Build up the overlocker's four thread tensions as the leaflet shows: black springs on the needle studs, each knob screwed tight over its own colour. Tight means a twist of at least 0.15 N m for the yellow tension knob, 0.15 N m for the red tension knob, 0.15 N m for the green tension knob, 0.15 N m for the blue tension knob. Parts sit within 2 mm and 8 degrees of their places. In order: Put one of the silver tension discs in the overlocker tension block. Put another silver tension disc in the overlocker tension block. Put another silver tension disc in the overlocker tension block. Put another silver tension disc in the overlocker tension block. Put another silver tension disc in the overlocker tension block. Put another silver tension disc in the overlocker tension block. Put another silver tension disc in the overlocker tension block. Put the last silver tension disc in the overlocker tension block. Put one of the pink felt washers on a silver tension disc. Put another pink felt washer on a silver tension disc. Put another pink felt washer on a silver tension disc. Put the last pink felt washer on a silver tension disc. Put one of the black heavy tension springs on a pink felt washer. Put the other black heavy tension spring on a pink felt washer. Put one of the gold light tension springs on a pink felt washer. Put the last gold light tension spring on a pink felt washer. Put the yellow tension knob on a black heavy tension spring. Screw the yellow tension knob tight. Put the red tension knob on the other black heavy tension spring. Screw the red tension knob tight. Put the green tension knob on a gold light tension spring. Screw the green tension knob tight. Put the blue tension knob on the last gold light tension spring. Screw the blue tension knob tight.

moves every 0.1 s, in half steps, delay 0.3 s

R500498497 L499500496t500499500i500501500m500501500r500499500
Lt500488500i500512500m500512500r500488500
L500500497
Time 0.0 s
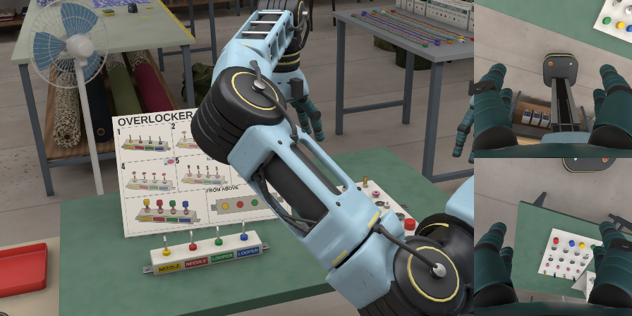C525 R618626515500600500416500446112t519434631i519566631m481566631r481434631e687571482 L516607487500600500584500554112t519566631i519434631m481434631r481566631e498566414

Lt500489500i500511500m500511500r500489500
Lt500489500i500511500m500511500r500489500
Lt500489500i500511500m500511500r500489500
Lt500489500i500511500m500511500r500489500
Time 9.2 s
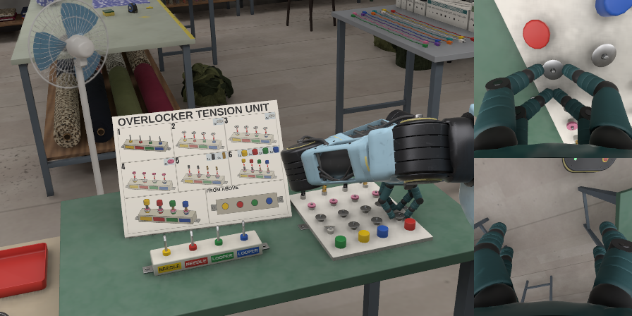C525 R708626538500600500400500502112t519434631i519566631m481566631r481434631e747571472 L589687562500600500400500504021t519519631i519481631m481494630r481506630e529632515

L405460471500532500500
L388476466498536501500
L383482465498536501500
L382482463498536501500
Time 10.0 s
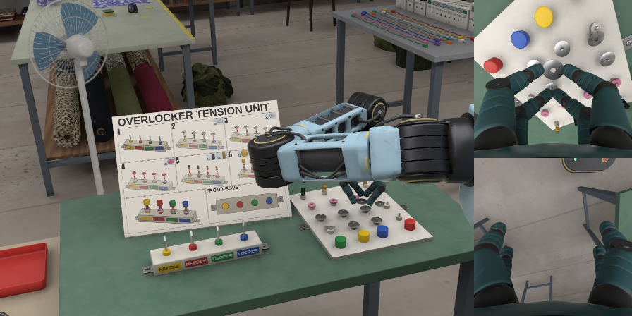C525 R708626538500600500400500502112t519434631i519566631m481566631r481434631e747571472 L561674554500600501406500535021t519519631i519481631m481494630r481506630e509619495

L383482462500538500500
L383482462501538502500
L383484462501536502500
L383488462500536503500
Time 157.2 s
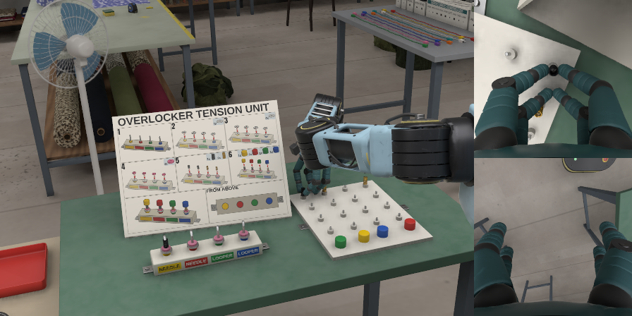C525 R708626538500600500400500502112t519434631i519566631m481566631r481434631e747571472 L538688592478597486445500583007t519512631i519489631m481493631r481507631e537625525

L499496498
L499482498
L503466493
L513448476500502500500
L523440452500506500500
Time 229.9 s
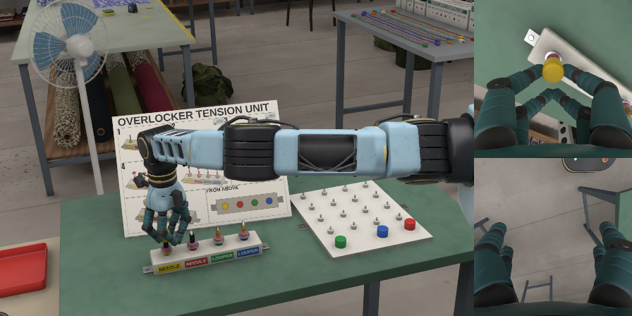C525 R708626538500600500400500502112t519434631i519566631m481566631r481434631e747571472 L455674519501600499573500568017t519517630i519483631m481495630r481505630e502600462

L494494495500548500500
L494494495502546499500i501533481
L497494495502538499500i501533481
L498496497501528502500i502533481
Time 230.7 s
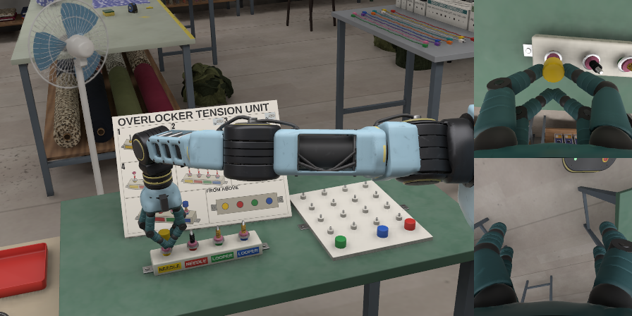C525 R708626537500600500400500502112t519434631i519566631m481566631r481434631e747571472 L453674518500600500596500529017t520517630i519484631m481495630r481505630e502600463

L500494497500514500500i502533481
L500496497503514500500i502533481
L500496497503512500500i502533481
L500494497503512500500t498479490i502533481
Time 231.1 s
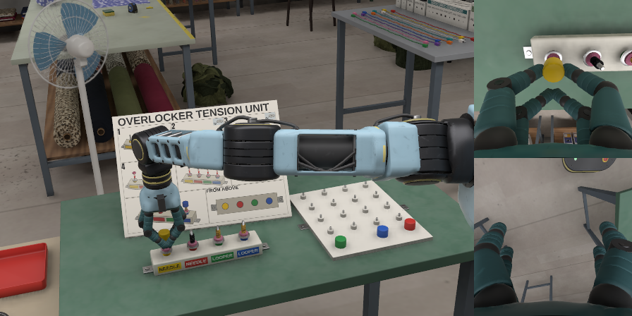C525 R708626538500600500400500502112t519434631i519566631m481566631r481434631e747571472 L452674518500600499598500521017t520517630i519484631m481495630r481505630e502600463

L502494499500512500500i503533481
L502494499500512500500i503533481
L502494499i503533481
L502494499501508502500i503533481
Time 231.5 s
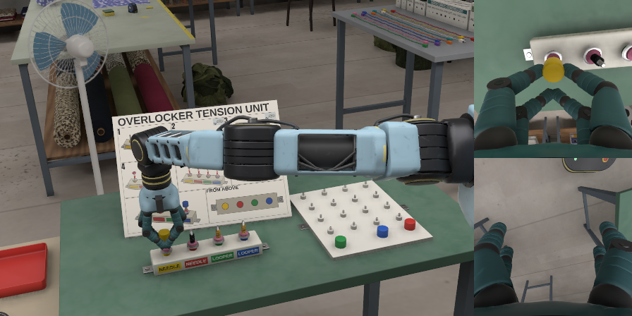C525 R708626538500600500400500502112t519434631i519566631m481566631r481434631e747571472 L452674518500600500599500515017t520517630i519484631m481495630r481505630e502600463

Li503533481
L502494499500506500500i503533481
L503498498500500500500i503533481
Li503533481
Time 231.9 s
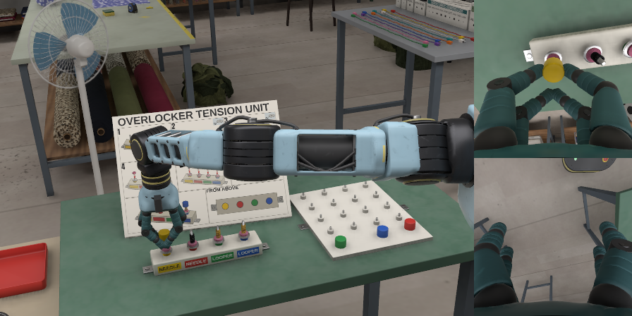C525 R708626538500600500400500502112t519434631i519566631m481566631r481434631e747571472 L452674518500600500599500512017t520517630i519484631m481495630r481505630e502600463

Li503533481
Li504533481
Li504533481
Lt499482492i502529485m500526483r500473482
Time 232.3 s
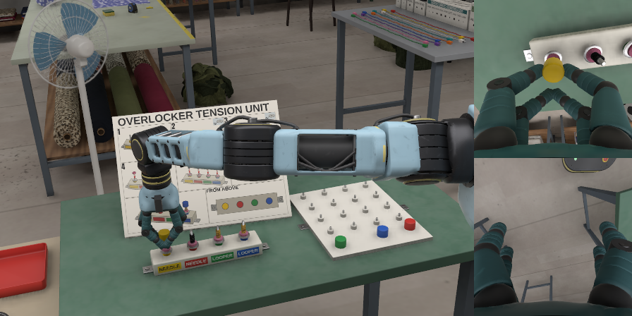C525 R708626538500600500400500502112t519434631i519566631m481566631r481434631e747571472 L452674518500600499599500513017t520517630i519483631m481495630r481505630e502600463

L503494498501500502500t499492497i502513495m500512494r500488494
L503490498503496500500t500501500i500499500m500499500r500501500
Lt500503500i500497500m500497500r500503500
L503492498502496499500t500504500i500496500m500496500r500505500
Lt500509500i500492500m500484500r500516500
Lt499509500i500491499
Lt499503501i500496500r500512500
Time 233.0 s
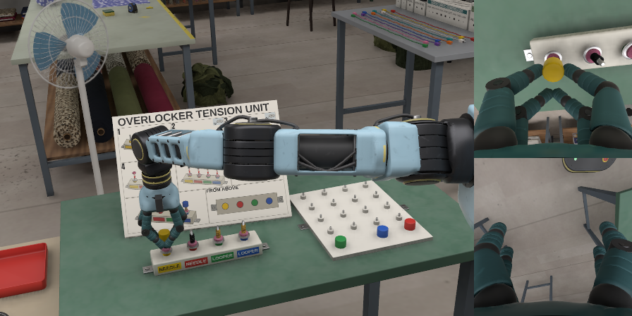C525 R708626538500600500400500502112t519434631i519566631m481566631r481434631e747571472 L452673518500600500599500515023t520520630i519480631m481493631r481508631e502600462

Lt499498500i500501500m500494500r500506500
Lm500497500r500503500
Lt500498500
hold
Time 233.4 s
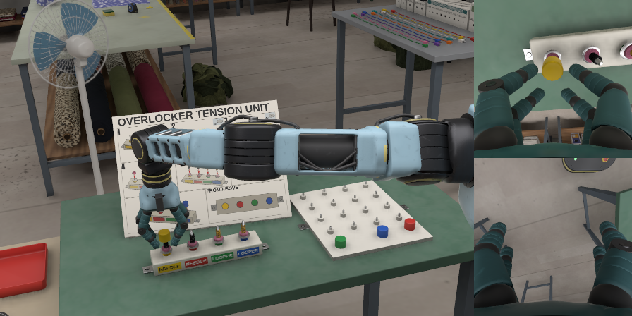C525 R708626538500600500400500502112t519434631i519566631m481566631r481434631e747571472 L452673518500600500599500515038t519527631i519473631m481478631r481522631e502600463

L502490499
L502476499
L507456500t500499500i500502500m500502500r500498500
L526434502t500493498i500512497m500511497r500488497
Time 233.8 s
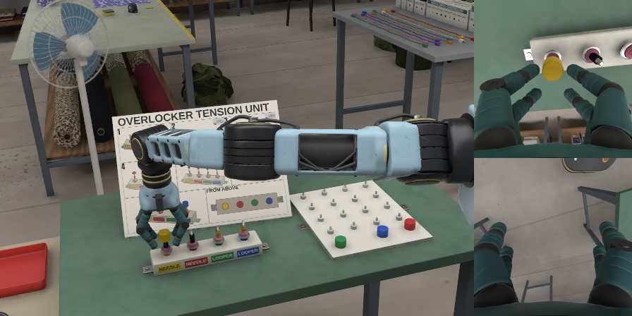C525 R708626537500600500400500502112t519434631i519566631m481566631r481434631e747571472 L452673518500600500599500515032t519524631i519476631m481476631r481524631e502600463

L552432508500498500500t500498499i500504499m500503499r500496499
L585454514500488500500t500491498i500514496m500514496r500486496
L610480518500478500500t500501501i500497501m500497501r500504501
L623498522499466498500m500496502
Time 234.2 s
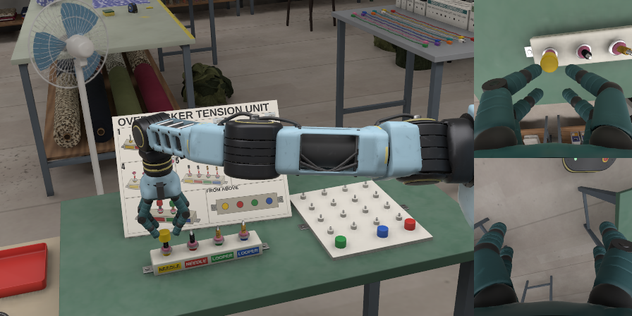C525 R708626537500600500400500502112t519434631i519566631m481566631r481434631e747571472 L457662519500600501599500516022t519520630i519482630m481482629r481517630e503596459

L628504523500460497500e509484474
L629504524500456497500i500496501e506492484
L631504523500456497500e503496491
L630504522500454497500e500498500
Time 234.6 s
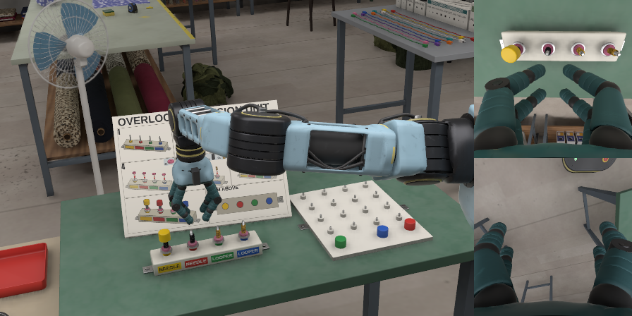C525 R708626538500600500400500502112t519434631i519566631m481566631r481434631e747571472 L475661523499600500595501532023t519521631i519481630m481481631r481520630e505592453

L630506522500454497500
L629506524500454497500
L629508524500456497500
L628510523500456497500
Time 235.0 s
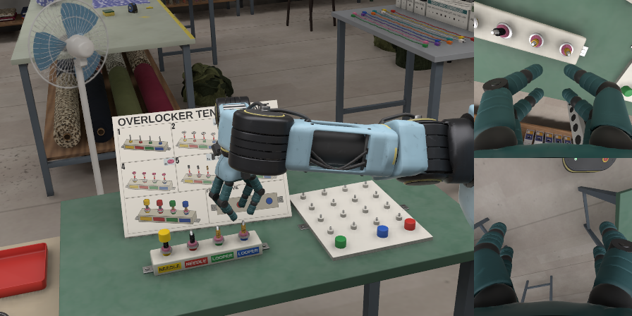C525 R708626538500600500400500502112t519434631i519566631m481566631r481434631e747571472 L501662528499600500580501560025t519521631i519479631m481479631r481521631e505591452

L627514521500456497500
L627518521500454497500
L625522522500454497500
L625524522500456497500
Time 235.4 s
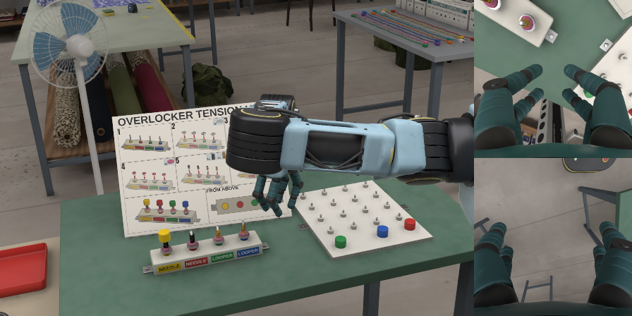C525 R708626538500600500400500502112t519434631i519566631m481566631r481434631e747571472 L520664532499600500564500577025t519521631i519479631m481479631r481521631e504594458

L624526523502456499500
L624526523502456499500
L624526523502454499500
L624524523500454497500
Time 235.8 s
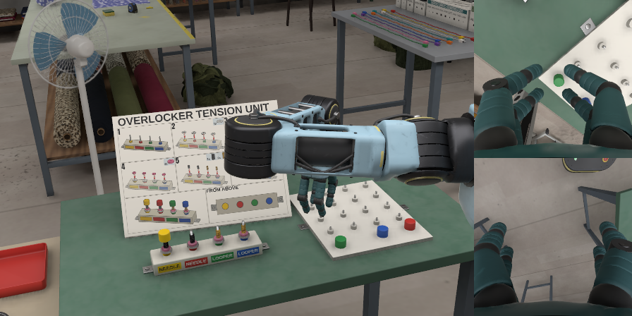C525 R708626538500600500400500502112t519434631i519566631m481566631r481434631e747571472 L542668536499600500541500591025t519521631i519479631m481479631r481521631e502603472

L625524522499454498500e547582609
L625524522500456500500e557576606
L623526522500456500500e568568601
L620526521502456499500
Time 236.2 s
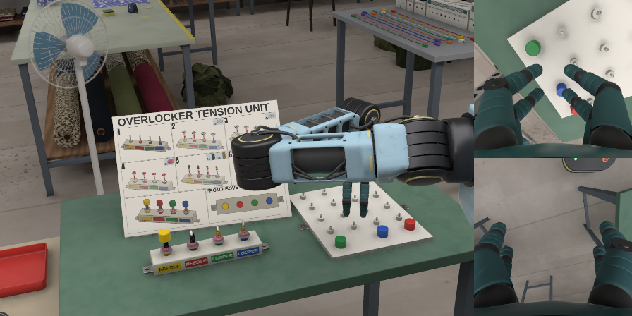C525 R708626538500600500400500502112t519434631i519566631m481566631r481434631e747571472 L564673540500600500514500599025t519521631i519479631m481479631r481521631e507618490

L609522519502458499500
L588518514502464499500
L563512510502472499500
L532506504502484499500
